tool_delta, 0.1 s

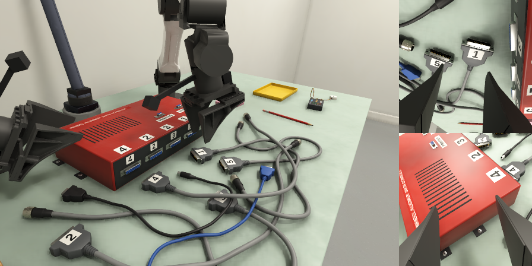R -229 224 454, 74 48 47, 52 3 -85, 75. L 14 259 522, 26 96 9, -46 4 89, 55. Camera 334, 2 44 90, 100 -5 0

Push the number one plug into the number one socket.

L494510519496496502500
